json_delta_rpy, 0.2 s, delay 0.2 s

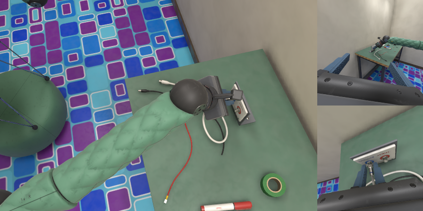R 940 -583 62, 71 11 -69, -7 -97 -23, 20. L 646 -32 252, 55 -83 -7, -82 -52 -22, 110. Base. Camera 650 -826 731, 12 39 -91, 95 -30 0

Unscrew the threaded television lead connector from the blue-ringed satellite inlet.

{"right": {"position": {"x": -0.2, "y": -1.1, "z": 0.1}, "rotation": {"roll": 15.8, "pitch": -0.8, "yaw": 0.4}}}
